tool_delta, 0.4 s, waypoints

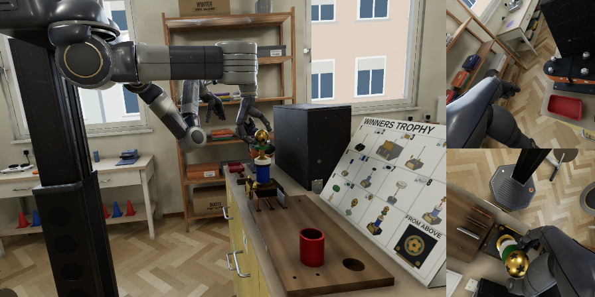R 120 139 863, 60 80 -2, -80 60 3, 54, tips 15 12 124, 24 81 125, 7 81 125, -10 40 65, -22 39 59. L -43 101 1203, 0 100 0, -64 -1 -77, 96, tips 15 12 123, 21 -106 124, 4 -106 125, -13 -107 122, -28 -104 102. Base. Camera 361, -1 20 98, 100 7 0

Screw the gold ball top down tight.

R502499501500447430490t500505500i500495500m500495500r500500500l500500500 L500500500500500500500 B500500500
